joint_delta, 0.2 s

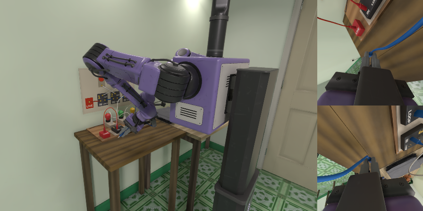R joints 108 6 46 99 -60 -81 41, 440 -94 73, 8 -39 -92, 91 -34 22, 10. L joints 106 16 40 122 -110 -91 87, 458 135 82, 64 26 -72, -62 -37 -69, 10. Torso joints 804. Base. Camera -231 648 498, 62 -73 -29, -75 -66 3

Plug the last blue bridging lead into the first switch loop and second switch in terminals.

R521541512526437570557490 L507542530488468574489490 B500500500
